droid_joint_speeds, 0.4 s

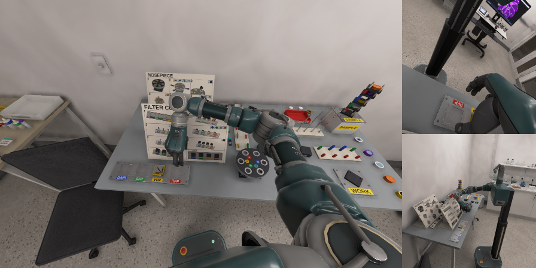R joints 67 28 -75 89 107 -97 -92, 435 -18 167, -1 -1 -100, -90 44 0, 65, tips 15 7 125, 24 87 126, 6 87 126, -10 40 66, -22 39 60. Torso joints 823. Base. Head -14 51. Camera 128 -21 678, 61 -15 -78, -24 -97 0

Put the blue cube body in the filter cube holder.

[-0.11, 0.69, 0.08, 0.39, 0.09, 0.02, -0.14, 0.32, 0.000, 0.000, 0.000, 0.000, 0.000, 0.000, 0.000, 0.000, 0.000, 0.000, 0.000, 0.000, 0.000, 0.000, 0.000, -0.002, 0.000, 0.000, 0.000, 0.00, 0.00]
